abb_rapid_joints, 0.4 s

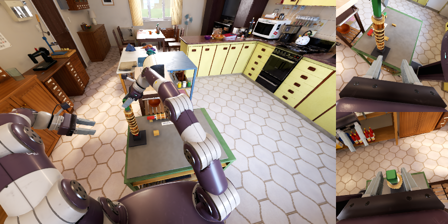R joints -18 45 8 42 -135 -73 -81, 571 135 406, 0 71 -70, 100 0 0, 50. L joints 38 11 38 68 -138 -87 -124, 442 300 370, 19 -70 -69, -96 -27 1, 52. Torso joints 715. Base. Camera 23 -14 834, 69 -14 -71, -19 -98 0
T_ROB_R: MoveAbsJ [-17.8,45.4,8.0,42.3,-134.9,-73.2,-81.3], vmax, fine, tool0;
T_ROB_R: g_MoveTo 50.1;
T_ROB_L: MoveAbsJ [38.1,10.5,37.8,67.8,-138.3,-86.9,-123.8], vmax, fine, tool0;
T_ROB_L: g_MoveTo 51.8;
Set_torso [715.1];
Set_base [0.0,0.0,0.0];

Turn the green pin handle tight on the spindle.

T_ROB_R: MoveAbsJ [-13.7,40.8,10.3,46.6,-134.4,-72.9,-83.8], vmax, fine, tool0;
Set_base [0.1,0.0,0.0];
